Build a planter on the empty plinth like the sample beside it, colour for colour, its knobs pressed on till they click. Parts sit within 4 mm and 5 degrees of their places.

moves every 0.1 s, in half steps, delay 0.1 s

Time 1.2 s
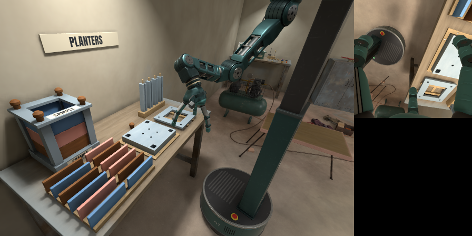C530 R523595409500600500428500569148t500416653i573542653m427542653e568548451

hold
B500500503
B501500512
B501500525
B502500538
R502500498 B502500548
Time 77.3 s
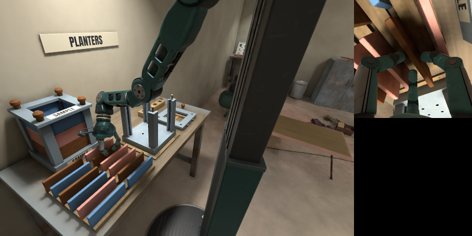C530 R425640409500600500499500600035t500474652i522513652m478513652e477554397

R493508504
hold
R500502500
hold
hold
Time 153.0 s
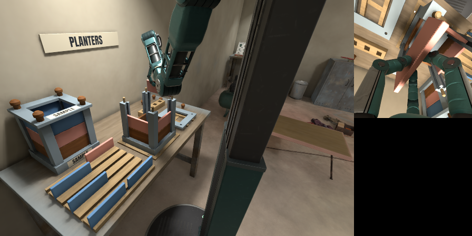C530 R480578478500600500451500413023t500489652i521512653m479512653e495555412

hold
R499500498498500501500
R497502499496500505500
R497506499494500506500
R499510498
R500510500
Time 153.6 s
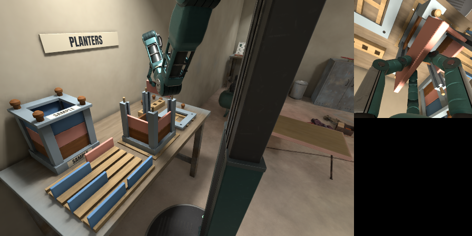C530 R480579477498600497451496413023t500489652i521512653m479512653e496555413

R500510500
R499510498
R499510498
R500508500
hold
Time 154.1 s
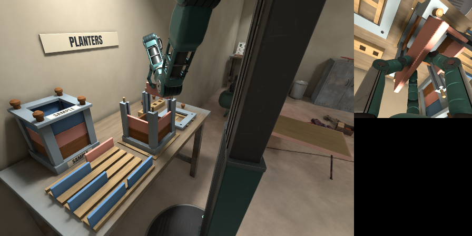C530 R479582477497600497451496413023t500489652i521512653m479512653e496556412

hold
hold
R501516502
R501534502
R503552501
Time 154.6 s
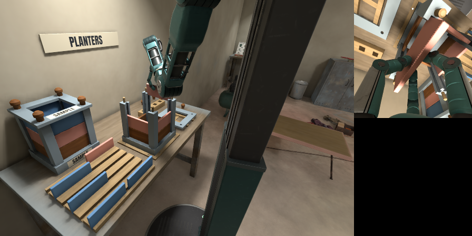C530 R480585477498600496451496413023t500489652i521512653m479512653e497556411

R504564502
R501572502
R500574500
R500572500
R500564500
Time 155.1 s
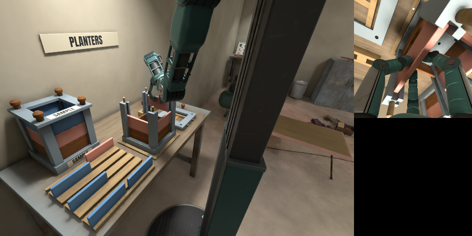C530 R480603478498600496451495413023t500489652i521512653m479512653e499558406

R500552500
R500538500
R500524500
R500516500
R500508500
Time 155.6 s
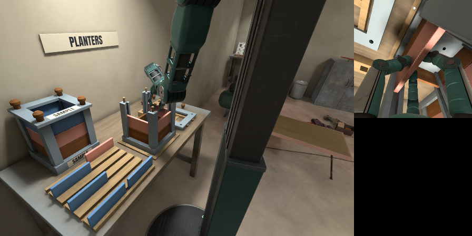C530 R480615478497600496451496413023t500489652i521512653m479512653e500559404

hold
hold
Rt500501501i500500499m501500500
Rt500499500i499500500
R499502494i501500500m499500500
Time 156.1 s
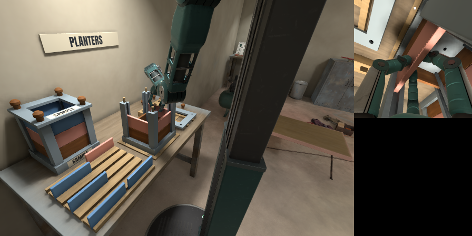C530 R480615478497600497451496413024t500487653i521512653m479512653e500559404

R497500490t500500499i502501500m498501500
R496482493t500499499m497502500
R496462493t500498499i503502500m497502500
R488448479500498500500t500490499i504502500m495503500
R474444460503494501500t500488499i502501500m498501500
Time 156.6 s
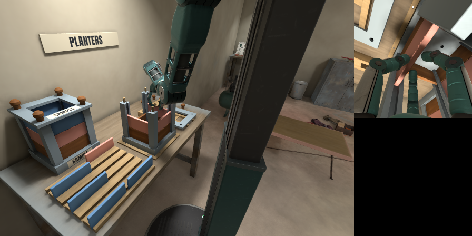C530 R479610476497600497451496413031t500484652i524514653m476514653e500560403

R458452432505488501500t500491500i499500499m500500499
R445464411506484503500t500497500i497498499m503498499
R439474401506482503500i497498500m504498500
R437482398505482501500m503498500
R434494400504484500500
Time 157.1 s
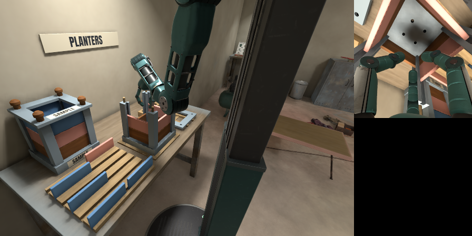C530 R465599455496600503463501407036t500474652i523513652m477513653e501563391

R431506403504486500500
R431524406502488499500
R430540409501490497500
R430552416500490496500
R425558428498486497500
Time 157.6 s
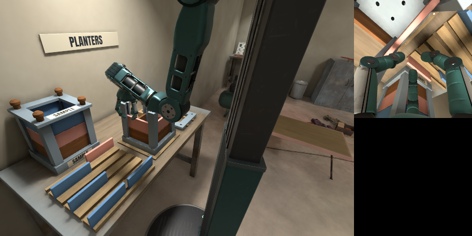C530 R447605429498600506474505404035t500474652i522513653m478513653e502564381

R414560449496482498500
R405562465494480497500
R401562477494478497500
R404560487493478500500
R420554491494482501500
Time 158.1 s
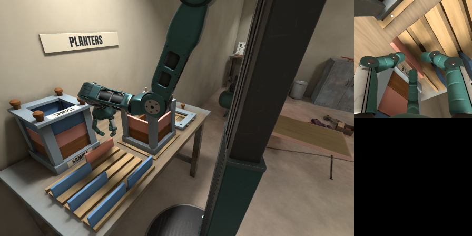C530 R422622417501600503492503400035t500474652i522513653m478513653e487561382

R439550494497486502500
R464544498
R485536502499498503500
R497520502
hold
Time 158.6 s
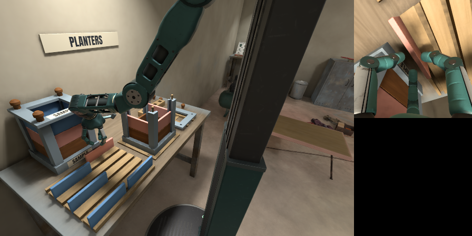C530 R411634416500600500501500400035t500474652i522513653m478513653e472554385

hold
R501518502
R501534502
R500536500
R502530499
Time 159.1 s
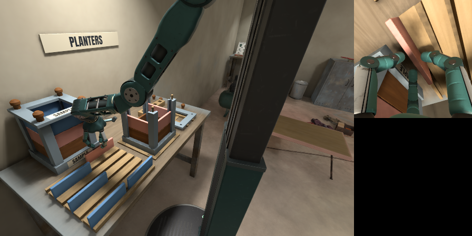C530 R411639416500600500501500400035t500474652i522513653m478513653e470553386

R505520497
R507510496
hold
hold
hold
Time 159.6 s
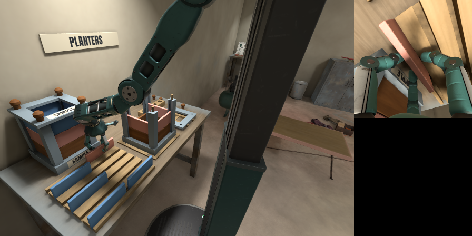C530 R412643416500600500501500400035t500474652i522513653m478513653e468552386

hold
Rt500502501i490494500m502499500
Ri488493498
Ri487493497
Rt500501500i486492495
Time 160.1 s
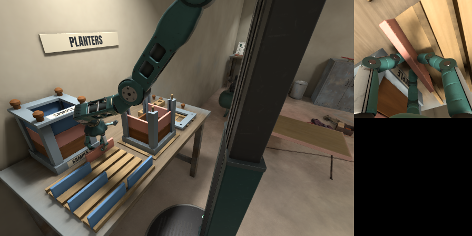C530 R412643416500600500501500400026t500476653i514508652m479512653e468552386

Ri486492494
Rt500502499i485491492
Rt500503498m502499499
Rt500504498m503498499
Rt500505497m504498498
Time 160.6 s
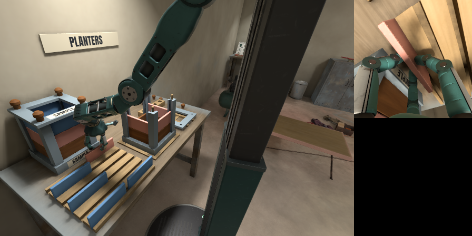C530 R412643416500600500501500400024t500475653i510506652m479512653e468552386

Rt500506498m505497498
hold
hold
R500480500
R501456502
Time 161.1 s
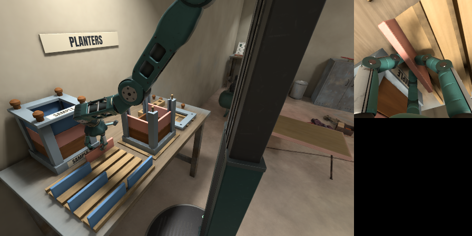C530 R412642416500600500501500400023t500476652i510506652m479512653e468552386

R508436509501498502500
R517420520500496504500
R524408537500496504500
R525400555499494503500
R521398564498492501500
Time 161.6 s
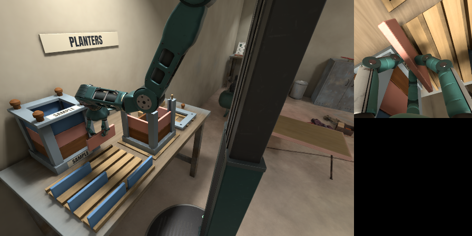C530 R416621422497600500503500400023t500476652i510506652m479512653e480558385

R517400569498492497500
R516406574499500494500
R517410580498508492500
R520418586499510494500
R523424591499508498500
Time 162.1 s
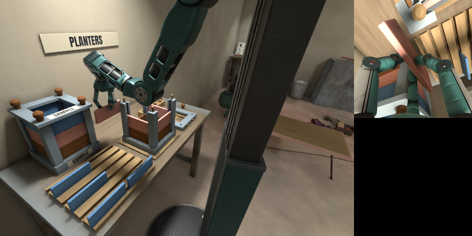C530 R421595442500600498503498400023t500476652i510506652m479512653e478556394

R538436592500506500500
R555446589503504501500
R568456583504500502500
R575464572504500502500
R572480548503498501500
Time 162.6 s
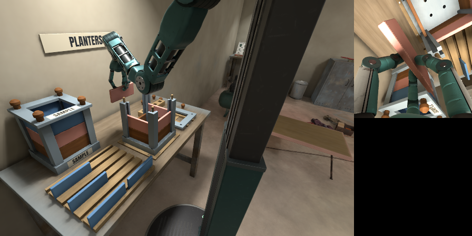C530 R435580466499600499500499400023t500476652i510506652m479512653e478551407

R564494522
R551500500501498497500
R536500486
R518502487
hold
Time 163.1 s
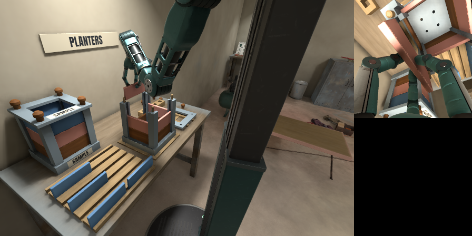C530 R449578469500600500501500400023t500476652i510506652m479512653e486554408

R500500500
hold
hold
R500500500
R500500500499500498500
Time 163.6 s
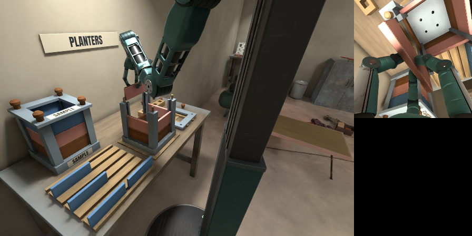C530 R449579469500600500501500400023t500476652i510506652m479512653e486554408

R498504501
R498510501
R500512500
R502510499
R500510500
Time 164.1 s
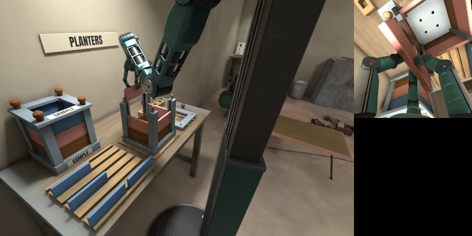C530 R449581469501600499501499400023t500476652i510506652m479512653e486554408

R500508500
hold
R500500500
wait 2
R500516500
R500536500
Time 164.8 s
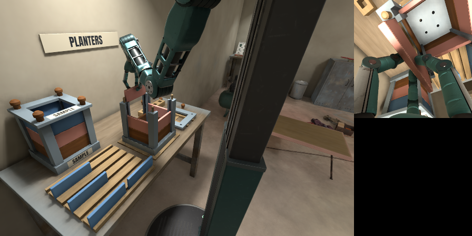C530 R449582469501600499501499400023t500476652i510506652m479512653e487555407

R500552500
R500564500
R500572500
R500574500
R500572500
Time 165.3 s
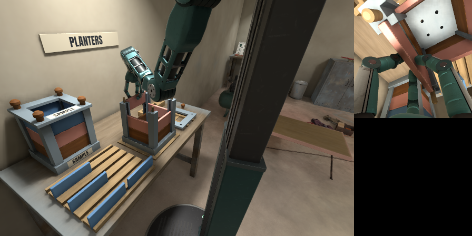C530 R449597470501600499501499400023t500476652i510506652m479512653e490557404

R500566500
R500552500
R500536500
R500524500
R500516500
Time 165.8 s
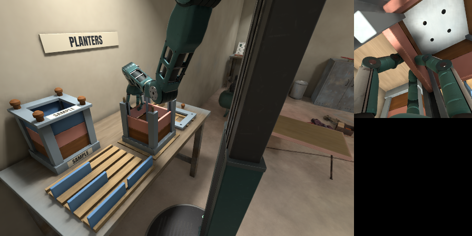C530 R449613470501600499501499400023t500476652i510506652m479512653e491558402

R500508500
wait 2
Rt500500501i493496496m501500500
Rt500501500i499500500
R497502502t500499500i501500500m499500500
R493498504t500498499i501501500m498501500
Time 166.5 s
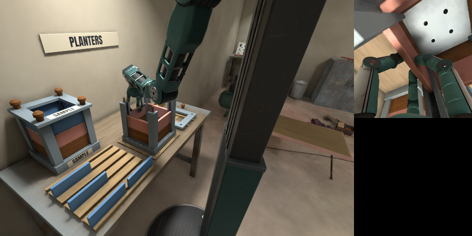C530 R449615470501600499501499400025t500476653i511507653m479512653e491558402

R493480504t500497500i501501500m497502500
R494458501t500497500i501501499
R489432497498496501500t500499500m499501500
R482414492497494499500t500501500m501499500
R466402478498488497500t500502500i505503500
